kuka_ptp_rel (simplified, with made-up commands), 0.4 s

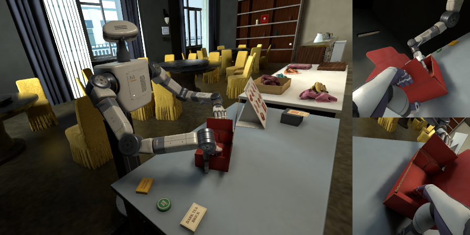R joints 44 16 -34 66 66 -86 -71, 588 -97 19, 3 -4 -100, -8 100 -4, 96, tips 15 -12 123, 21 106 124, 4 106 125, -13 107 122, -28 103 103. L joints 20 44 -23 93 109 -54 -68, 540 183 95, 22 -51 -83, -32 77 -55, 48, tips 15 -18 124, 21 -80 125, 4 -82 125, -12 -85 122, -28 -87 109. Torso joints 694. Base. Camera 830 -784 597, -47 79 -40, 87 48 -8

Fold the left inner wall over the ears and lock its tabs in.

L: PTP_REL {A1 8.02, A2 -6.75, A3 -4.87, A4 -6.83, A5 -0.76, A6 -7.30, A7 -2.88}
L: GRIP(60.8)
L: SET_middle({middle_x 0.0, middle_y -0.1, middle_z -0.1})
